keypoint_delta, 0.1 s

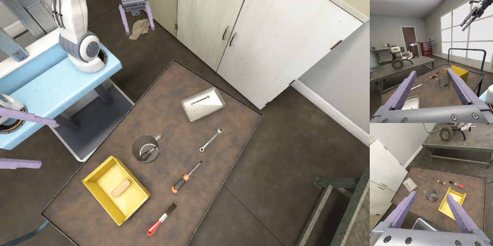R -273 391 78, 68 73 0, -30 28 -91, 80. L -131 540 537, 27 7 -96, -96 0 -27, 80. Camera 1539, 6 95 31, 100 -6 0

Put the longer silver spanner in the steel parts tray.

R500501500 L500501500
